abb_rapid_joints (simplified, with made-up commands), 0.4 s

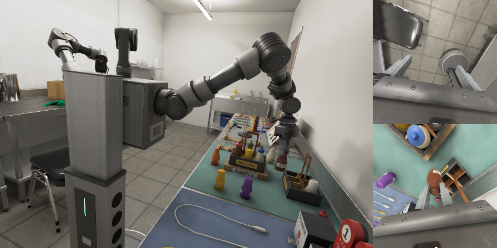R joints 5 129 -41 102 -55 26 42, 238 -715 169, -9 -11 -99, 79 -61 -1, 25. L joints -18 131 18 113 -68 33 133, 416 477 236, 0 0 -100, 0 -100 0, 110. Torso joints 698. Base. Camera -633 -534 462, 92 30 -27, 34 -93 10
T_ROB_R: MoveAbsJ [4.7,129.3,-41.2,101.5,-54.9,26.3,41.7], v10, fine, tool0;
T_ROB_R: g_MoveTo 25.1;
T_ROB_L: MoveAbsJ [-18.4,131.3,18.1,112.6,-68.1,33.2,132.6], v10, fine, tool0;
T_ROB_L: g_MoveTo 110.0;
Set_torso [698.1];
Set_base [0.0,0.0,0.0];

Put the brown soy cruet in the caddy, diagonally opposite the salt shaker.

T_ROB_R: MoveAbsJ [-2.0,130.0,-40.1,93.0,-49.4,30.6,21.6], v150, fine, tool0;
T_ROB_R: g_MoveTo 20.9;
T_ROB_L: MoveAbsJ [-18.4,131.2,18.1,112.6,-68.1,33.2,132.7], v10, fine, tool0;
Set_base [-0.1,0.0,0.0];
